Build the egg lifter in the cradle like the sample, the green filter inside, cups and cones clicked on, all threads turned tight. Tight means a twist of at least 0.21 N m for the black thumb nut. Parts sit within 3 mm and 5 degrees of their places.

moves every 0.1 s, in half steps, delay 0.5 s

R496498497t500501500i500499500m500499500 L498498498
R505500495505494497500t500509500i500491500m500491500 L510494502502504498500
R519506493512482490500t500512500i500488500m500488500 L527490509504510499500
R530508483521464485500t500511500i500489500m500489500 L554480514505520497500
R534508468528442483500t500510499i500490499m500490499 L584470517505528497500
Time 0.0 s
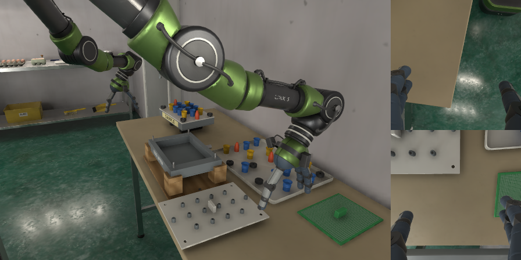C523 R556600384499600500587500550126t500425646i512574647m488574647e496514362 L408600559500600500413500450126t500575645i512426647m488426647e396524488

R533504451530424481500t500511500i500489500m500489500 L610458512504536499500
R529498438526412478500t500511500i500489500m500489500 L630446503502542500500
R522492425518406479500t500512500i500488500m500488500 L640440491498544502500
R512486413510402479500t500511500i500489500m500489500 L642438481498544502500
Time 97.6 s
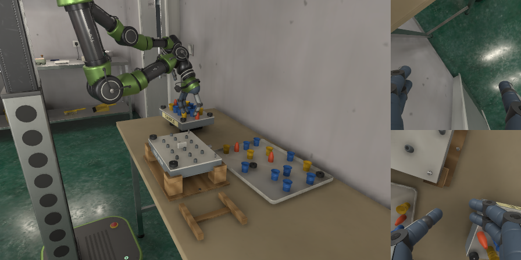C523 R494592522497600502424496565039t500471645i512528646m488528646e419555476 L449586682500600500402499518126t500575645i512426647m488426647e406518617

B520453500
B523447500
B525443500
B526441500
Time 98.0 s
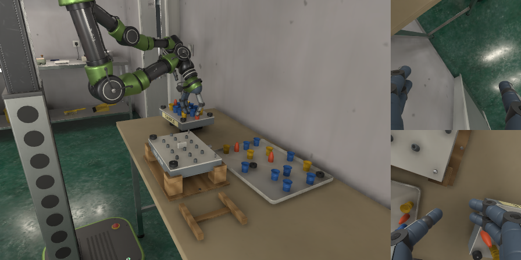C523 R499591518497600502424497565039t500471645i512528646m488528646e425555471 L454587678500600500402500518126t500575645i512426647m488426647e413518612

B526440500
B526440500
B525442500
B523447500
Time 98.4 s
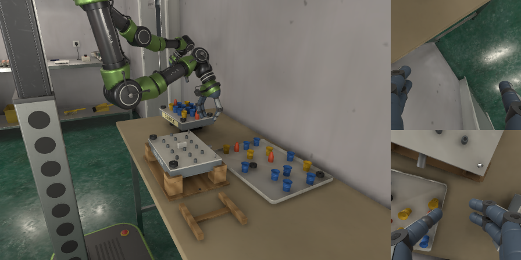C523 R520592502497600502424496565039t500471645i512528646m488528646e444555457 L475586662499600500402499518126t500575645i512426647m488426647e432518597

B521453500
B518460500
B514468500
B509478500
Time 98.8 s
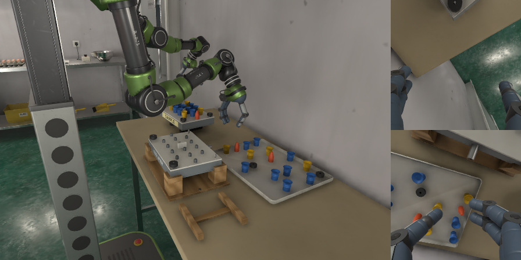C523 R545592483497600502424496565039t500471645i512528646m488528646e467555440 L499586643499600500402499518126t500575645i512426647m488426647e454518580

B505489500
hold
hold
hold
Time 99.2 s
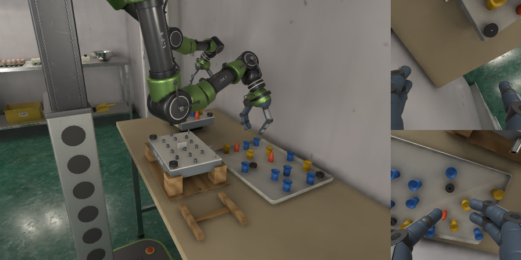C523 R559592473497600503424496565039t500471645i512528646m488528646e483555428 L513586633499600501402499518126t500575645i512426647m488426647e470518568

hold
hold
hold
hold
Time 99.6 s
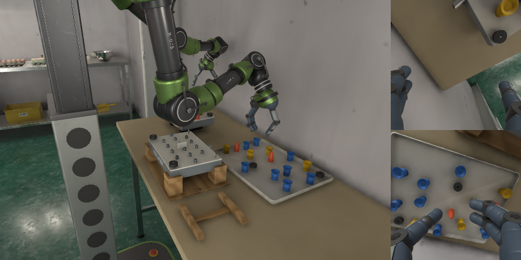C523 R560592472497600502424496565039t500471645i512528646m488528646e485555426 L515586632499600500402499518126t500575645i512426647m488426647e472518567

hold
hold
hold
hold
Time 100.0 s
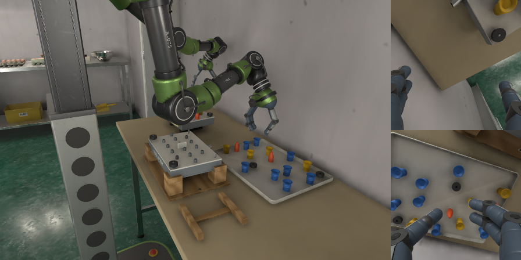C523 R561592472497600502424496565039t500471645i512528646m488528646e485555426 L515586632499600500402499518126t500575645i512426647m488426647e473518567

hold
hold
R492512499
R484530499
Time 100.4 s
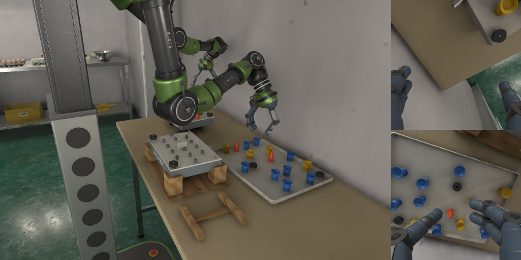C523 R560592472497600502424496565039t500471645i512528646m488528646e485555426 L515586632500600500402500518126t500575645i512426647m488426647e473518567

R482558501
R484582501
R490596500
R492600499
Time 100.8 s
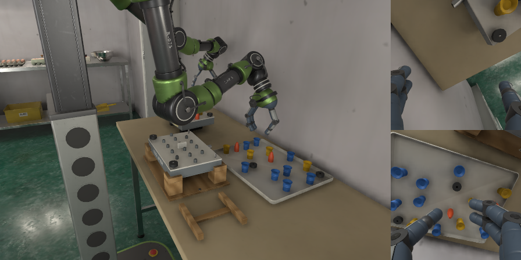C523 R560592472497600502424496565039t500471645i512528646m488528646e485555426 L515586632499600500402499518126t500575645i512426647m488426647e473518567

R494586499
R496566497
R498538498
R498518498
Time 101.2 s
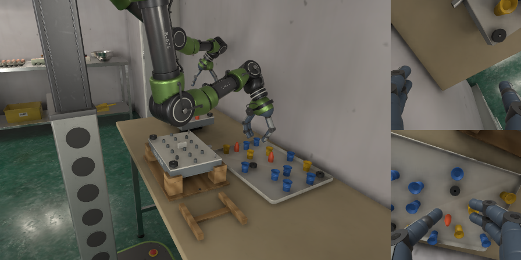C523 R558606472497600502424496565039t500471645i512528646m488528646e483556424 L515586632500600500402500518126t500575645i512426647m488426647e472518567

hold
hold
hold
R500514498
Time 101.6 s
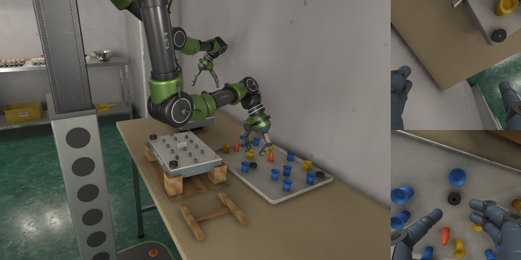C523 R557616472497600502424496565039t500471645i512528646m488528646e482556423 L515586632500600500402499518126t500575645i512426647m488426647e473518567

R502532498502500500500
R504546499
R504552499
R502552498
R500548498
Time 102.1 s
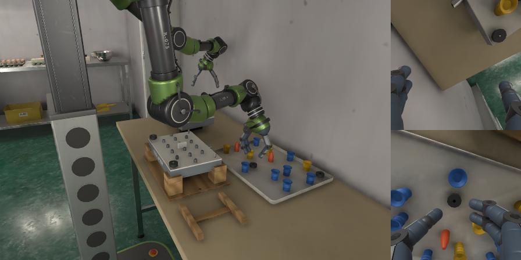C523 R557617472497600502424496565039t500471645i512528646m488528646e482556423 L515586632500600500402499518126t500575645i512426647m488426647e473518567

R499534496
hold
R498506498
hold
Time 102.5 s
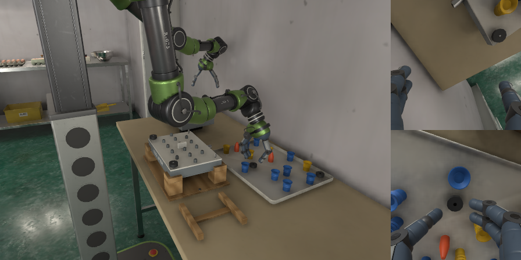C523 R558624472497600503424496565039t500471645i512528646m488528646e483556424 L515586632500600500402499518126t500575645i512426647m488426647e473518567

hold
Rt500504500i500496500m500496500
R500500498500502500500m500495500
Rt500505500i500496500
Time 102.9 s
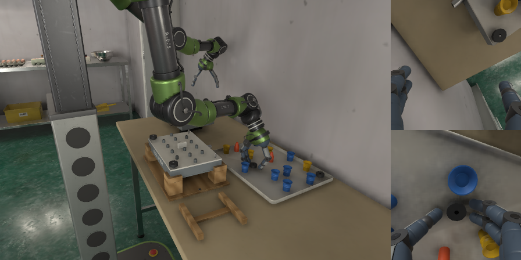C523 R558629472497600503424496565039t500471645i512528646m488528646e483556425 L515586632500600500402499518126t500575645i512426647m488426647e473518567

R498500498500500500500t500504500i500496500m500495500
Rt500504500i500496500m500495500
R498500498500500500500t500504500i500496500
Rt500504500i500496500m500495500
Rt500504500i500496500m500495500
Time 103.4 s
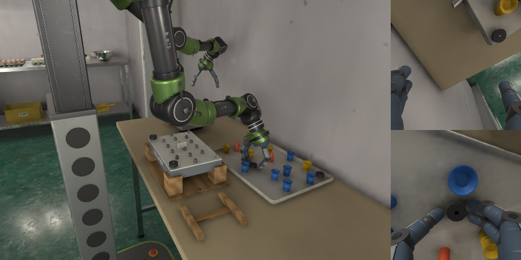C523 R558629472497600503424496565031t500475645i512524646m488523646e484556425 L515586632500600500402499518126t500575645i512426647m488426647e473518567

Rt500499500i500499500m500495500
R498496500t500504499i500498499m500498499
R496478499502498500500t500509497i500494498m500495498
R494452501502494500500t500514495i500491497m500492497
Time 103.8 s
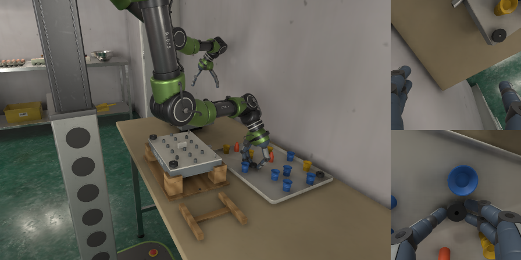C523 R558629472497600503424496565024t500479645i512520646m488519647e484556425 L515586632500600500402499518126t500575645i512426647m488426647e473518567

R483414505500484500500
R465386514500472500500i500490497m500490497
R438372527500452500500m500490496
R414376539500432500500
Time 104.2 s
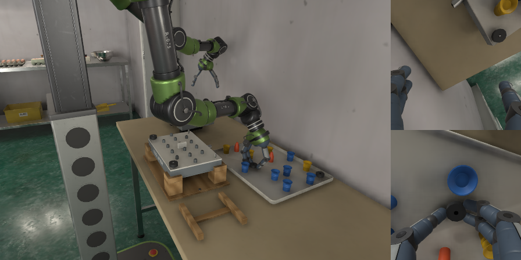C523 R558628473497600503424496565021t500480645i512519646m488517647e483556425 L515586632499600500402499518126t500575645i512426647m488426647e473518567

R396396548500416500500
R384416554500406500500
R378438557500402500500
R377454559500400500500
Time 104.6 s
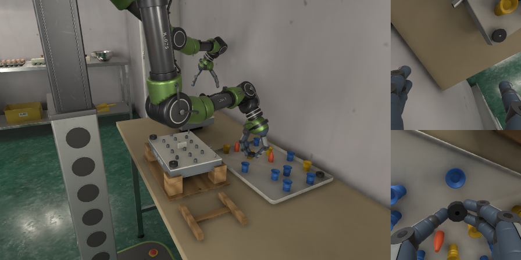C523 R554613475497600503416496554020t500481644i512519646m488517647e479556421 L515586632499600500402499518126t500575645i512426647m488426647e473518567

R376468559500400500500
R377478559500400502500
R376486559500400502500
R377492559502402502500
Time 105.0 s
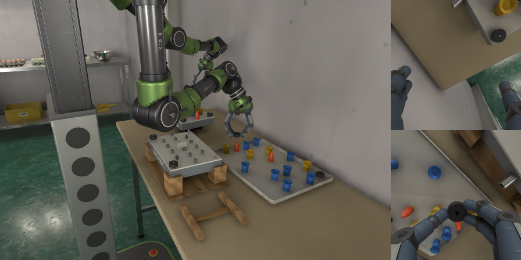C523 R536598483496600500400496508019t500481644i512519646m488517646e472556414 L515586632499600500402499518126t500575645i512426647m488426647e473518567

R380496556502404502500
R389498553502410500500
R409500544502426500500
R431500532502444500500
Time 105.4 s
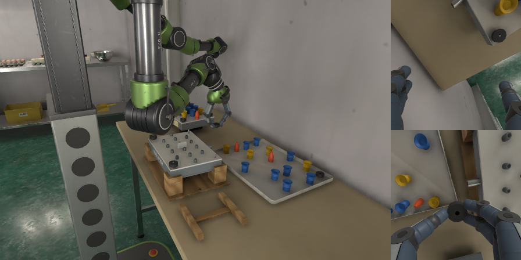C523 R514593494497600497415496448019t500481644i512519646m488517646e471556408 L515586632499600500402499518126t500575645i512426647m488426647e473518567

R456500518502466502500
hold
hold
hold
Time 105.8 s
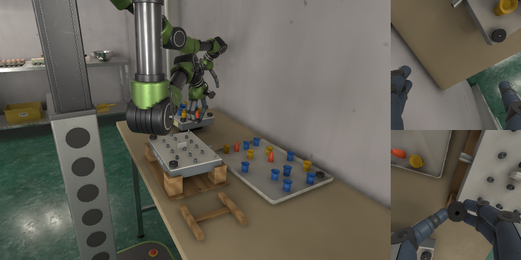C523 R497593502499600496448496415019t500481644i512519646m488517646e472556406 L515586632500600500402499518126t500575645i512426647m488426647e473518567

hold
R498522500498500502500
R498542500
R498556500496500501500
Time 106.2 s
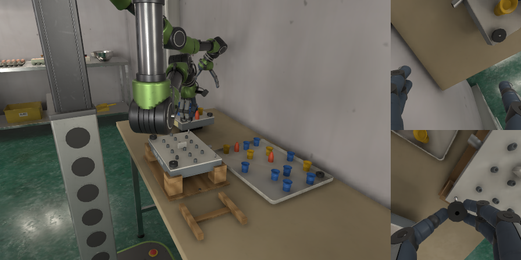C523 R493593504498600496457496410019t500481644i512519646m488517646e472556407 L515586632500600500402499518126t500575645i512426647m488426647e473518567

R500556500
R500550498
R498542498
R498528498
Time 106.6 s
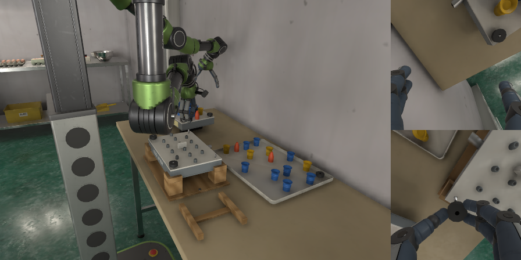C523 R493597504498600495457495410019t500481644i512519646m488517646e472556407 L515586632500600500402500518126t500575645i512426647m488426647e473518567

hold
hold
hold
hold
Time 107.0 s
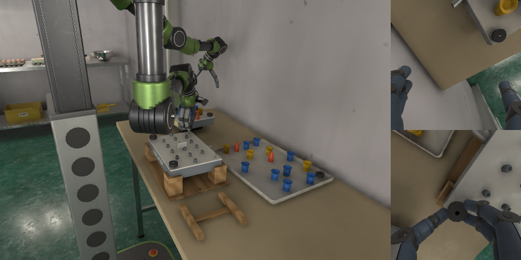C523 R493605504497600494457493410019t500481644i512519646m488517646e472556407 L515586632500600500402499518126t500575645i512426647m488426647e473518567

R498502498t500505499i500494499m500495499
R498500498t500499500i500499500m500499500
R498498498t500498500i500501500m500501500
R498494498t500497500i500503500m500503500
R498486498t500497500i500504500m500504500
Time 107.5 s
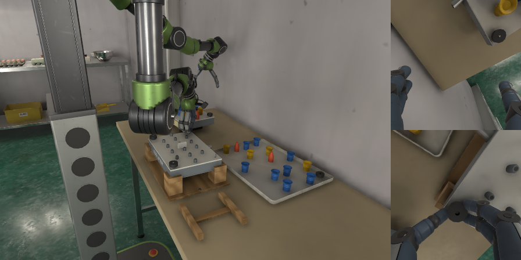C523 R493605504498600494457494410020t500481644i512519646m488517646e472556407 L515586632500600500402500518126t500575645i512426647m488426647e473518567

R498478498t500492500i500508500m500510500
R497476493498502500500t500484501i500516500m500518500
R494482489496506501500t500477501i500522500m500524500
R489486482493512503500t500473501i500526500m500527500
R485486479491516506500t500471500i500528500m500528500
R482484474488518508500
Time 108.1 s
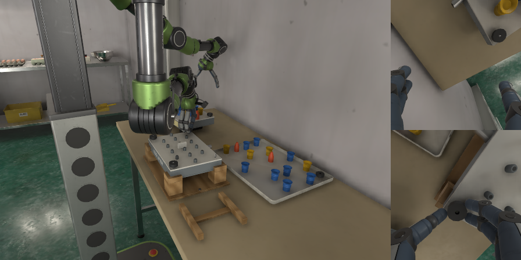C523 R493603504497600494457494410033t500475645i512526647m488524646e472556407 L515586632500600500402499518126t500575645i512426647m488426647e473518567

R481484470488520508500
R485490471488518508500
R489500472491516506500
R498510475
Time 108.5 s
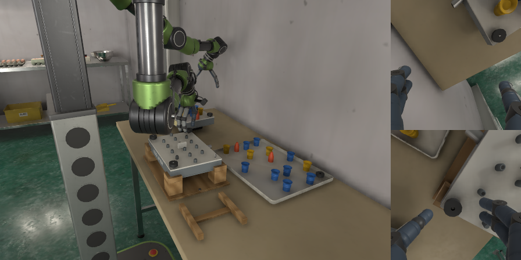C523 R492601502496600491453490412087t500448646i512551647m488551647e472556407 L515586632500600500402499518126t500575645i512426647m488426647e473518567

R504518476
R505518472
R502514466
R493510458
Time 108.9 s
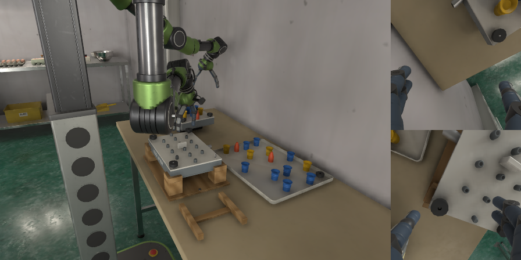C523 R489600498490598486445483418109t500436646i512562647m488562647e473556407 L515586632500600500402499518126t500575645i512426647m488426647e473518567

R486506455
R475502459
R466500465
R457500480t500504501
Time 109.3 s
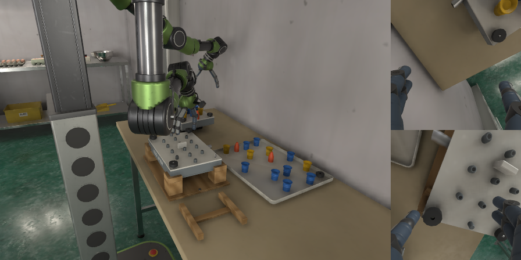C523 R490603493489598485443481420109t500436646i512563647m488562647e472556404 L515586632500600500402499518126t500575645i512426647m488426647e473518567

R452500495
R452500516t500505501
R457500535t500504501
R473500548t500499500
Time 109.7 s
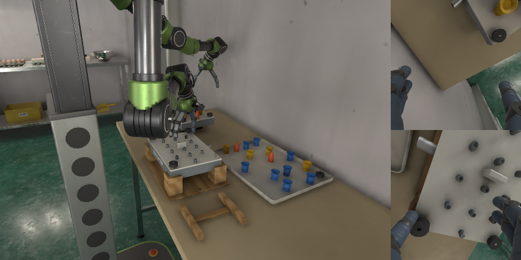C523 R488603488489598485443481420114t500432644i512563647m488562647e471554397 L515586632499600500402499518126t500575645i512426647m488426647e473518567

R493500550t500496499
R514498545t500492499
R530498534t500491498
R542498516t500489498
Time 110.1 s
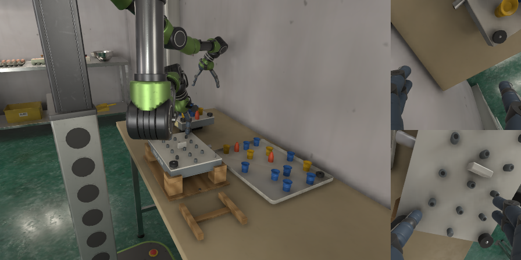C523 R481603487489598485442482421104t500442647i512563647m488562647e473554396 L515586631499600501402499518126t500575645i512426647m488426647e473518567

R549500499t500489497
R544500480
R534500468
R515498460t500501500
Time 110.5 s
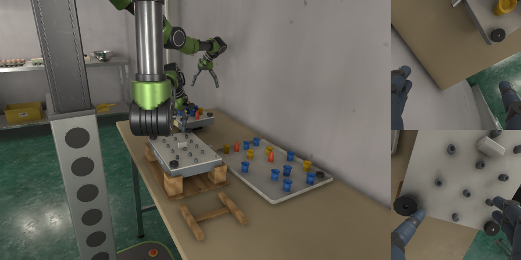C523 R481603496489598485444481420105t500441647i512563647m488562647e473556403 L514586632500600500402500518126t500575645i512426647m488426647e473517567

R500498457t500504501
R483500458
R470500466t500505502
R459500480t500506502
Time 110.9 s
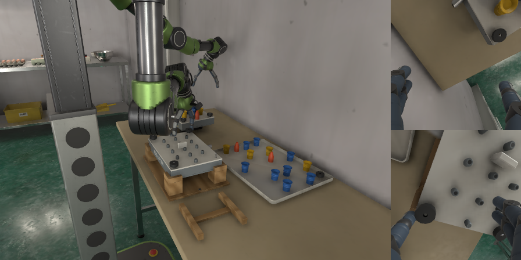C523 R489603493489598485443481420114t500431644i512563647m488562647e472556403 L515586632499600500402499518126t500575645i512426647m488426647e473518567

R452500495t500508502
R452498516
R455500535t500505501
R473500546
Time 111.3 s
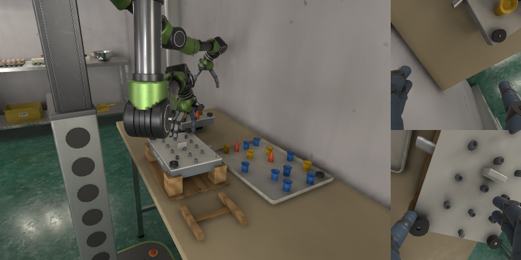C523 R488603488489598485443481420115t500431644i512563647m488562647e471554397 L515586632499600500402499518126t500575645i512426647m488426647e473518567

R493500550t500497500
R514498545t500494499
R530498534t500492498
R537500523t500489498
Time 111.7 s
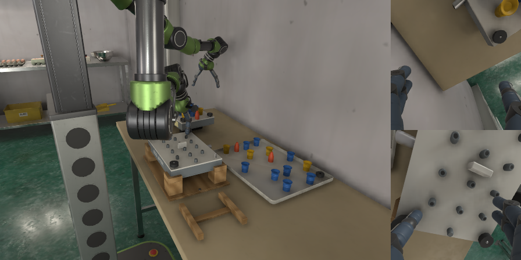C523 R481603487489598485442482421104t500442647i512563647m488562647e473554396 L515586631499600500402499518126t500575645i512426647m488426647e473518567

R536498513t500489497
R528500503t500491498
Rt500495498
Rt500501500
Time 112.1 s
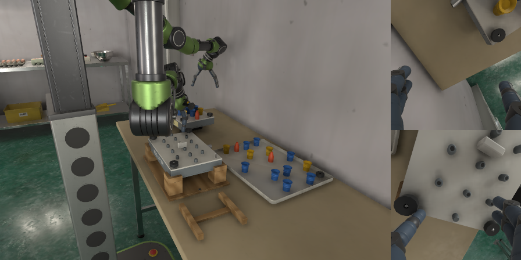C523 R481603495489598484443481420102t500444647i512563647m488562647e473556403 L514586632500600500402500518126t500575645i512426647m488426647e473517567

Rt500503501
R498498500t500504501
hold
hold
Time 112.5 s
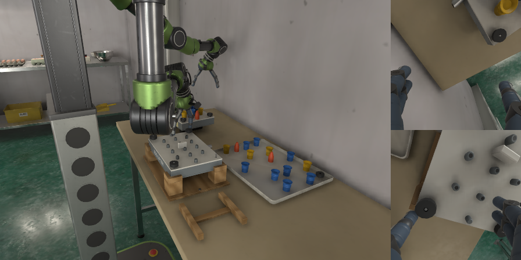C523 R486603497489598485443481420114t500432644i512563647m488562647e473556406 L515586632499600500402499518126t500575645i512426647m488426647e473518567

R511498486
R519498473
R519498461
R512500453
